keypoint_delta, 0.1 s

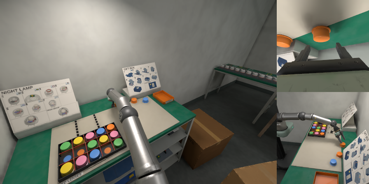R -217 634 896, -2 77 64, -99 6 -11, 80. Base. Camera 708, 0 52 86, 100 0 0

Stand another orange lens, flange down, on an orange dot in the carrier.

R504504506498498503498498501
